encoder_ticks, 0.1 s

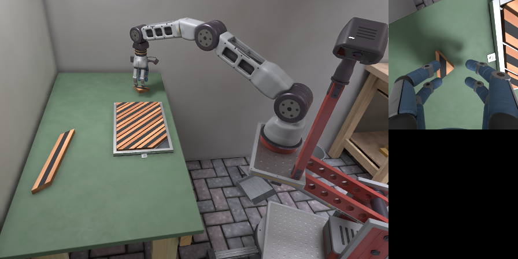R joints 14 63 47 0 71 -115, 1032 -190 74, -1 -1 -100, -19 98 0, 44, tips 19 -30 146, 18 30 147, -18 30 147, -18 -30 147. Torso joints 374. Base. Camera 456 1019 767, 17 -79 -59, -95 -29 11
2211,2760,2581,2043,2855,735,44,19,-30,146,18,30,147,-18,30,147,-18,-30,147,374,0,0,2048

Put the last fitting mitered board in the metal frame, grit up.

2228,2822,2481,2048,2889,746,44,19,-30,146,18,30,147,-18,30,146,-18,-30,147,374,0,0,2048
